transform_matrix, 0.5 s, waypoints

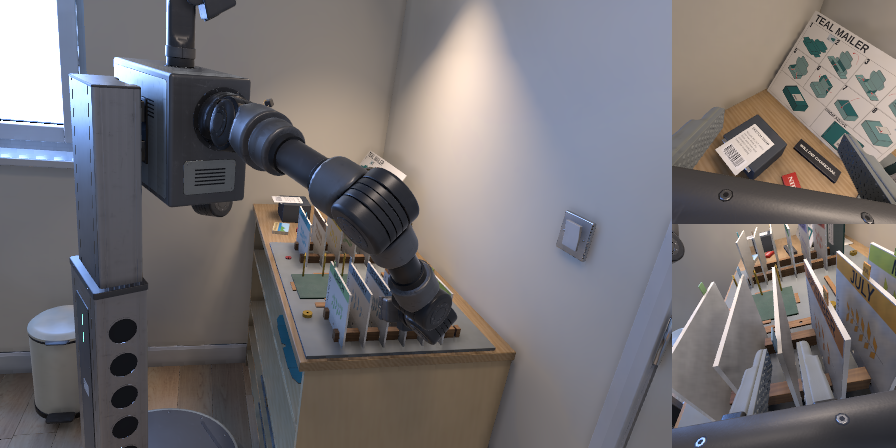R 366 -453 127, 39 85 -34, 91 -41 1, 26. L 585 342 320, 85 20 -49, 24 -97 2, 110. Base. Camera -417 -1123 652, 62 71 -33, 77 -62 12
right matrix: 0.136 0.910 0.392 0.366 0.312 -0.415 0.855 -0.453 0.940 0.005 -0.340 0.127; gripper: 0.026
left matrix: 0.472 0.236 0.849 0.585 0.132 -0.972 0.196 0.342 0.872 0.019 -0.490 0.320; gripper: 0.110
base: 0.000 0.000 0.000

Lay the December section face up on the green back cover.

right matrix: 0.141 0.910 0.391 0.367 0.313 -0.416 0.854 -0.448 0.939 0.002 -0.343 0.125; gripper: 0.000
left matrix: 0.472 0.236 0.850 0.584 0.132 -0.972 0.196 0.341 0.872 0.019 -0.489 0.320
